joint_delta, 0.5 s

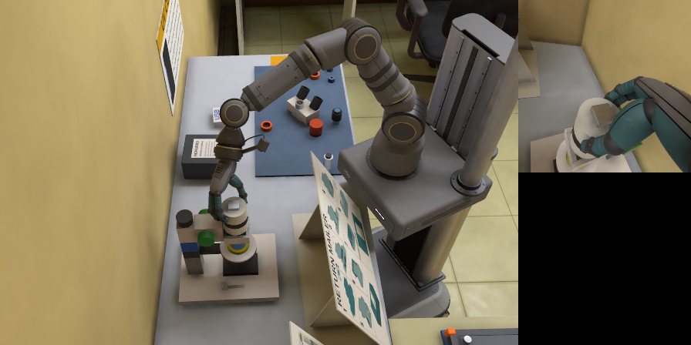R joints 42 27 39 91 28 46 -37, 550 37 266, -14 40 -91, 94 34 0, 51, tips 12 7 104, 18 70 105, 4 71 106. Torso joints 574. Base. Camera 792 702 1225, -27 -59 -76, -89 45 -3

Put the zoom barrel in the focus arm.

R503507501512504485487485t503529495i499481497m500490498 B500500500
